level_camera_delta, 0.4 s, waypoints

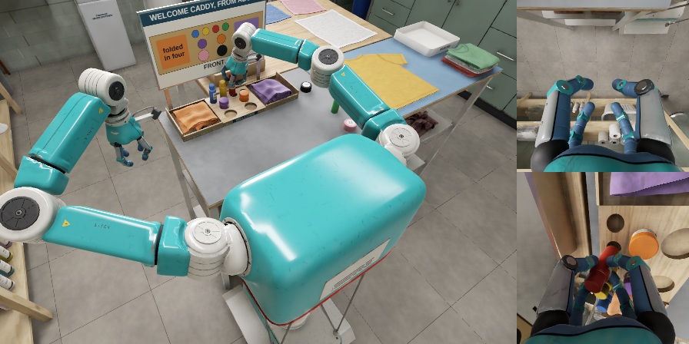R -85 663 999, -24 94 25, -25 18 -95, 23, tips 0 -18 123, 16 0 122, 0 19 123, -22 0 123. L -320 589 532, 1 100 0, 97 -1 -24, 40, tips 0 27 123, 27 0 123, 0 -27 123, -27 0 123. Base. Camera 747, 2 78 63, 100 -2 0

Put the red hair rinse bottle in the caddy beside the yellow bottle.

R504505500502500498485t500508496i492500496m498486494r511500496 L500500500500500500501t500501500i501500501m500500500r500500500
